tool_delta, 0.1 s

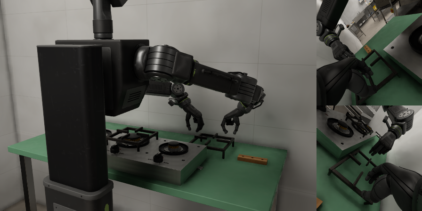R 330 425 1297, 0 100 -1, -88 0 47, 25, tips 12 21 104, 20 58 105, 5 59 105, -8 34 56, -18 33 50. L 165 423 1337, 0 100 0, -88 0 48, 26, tips 13 -20 104, 19 -58 105, 5 -59 105, -9 -33 56, -18 -32 50. Base. Camera 521, 0 22 97, 100 1 0

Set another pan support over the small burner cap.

R500500512500499501501t500500500m500499500r500500500l500500500 L499500513501499500500t499499500i500500500m500501500r500500500l500500500 B500500500
